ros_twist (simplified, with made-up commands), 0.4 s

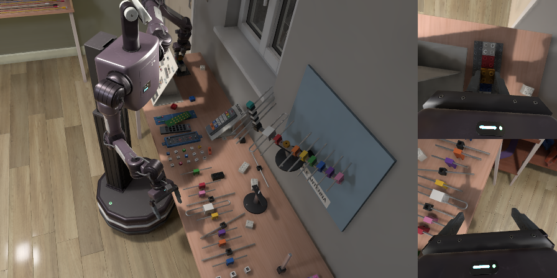R 436 -399 109, 45 -19 -88, -39 -92 0, 110. L -30 702 94, -20 20 -96, 71 70 0, 30. Base. Camera 797 -1141 1448, -20 66 -73, 92 37 9

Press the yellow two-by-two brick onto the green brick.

right_twist: {linear: {x: 0.000, y: 0.000, z: 0.000}, angular: {x: 0.00, y: 0.00, z: 0.00}}
right_gripper: {position: 0.110}
left_twist: {linear: {x: 0.001, y: 0.000, z: -0.009}, angular: {x: 0.00, y: 0.00, z: 0.00}}
left_gripper: {position: 0.020}
cmd_vel: {linear: {x: 0.000, y: 0.000}, angular: {z: 0.000}}
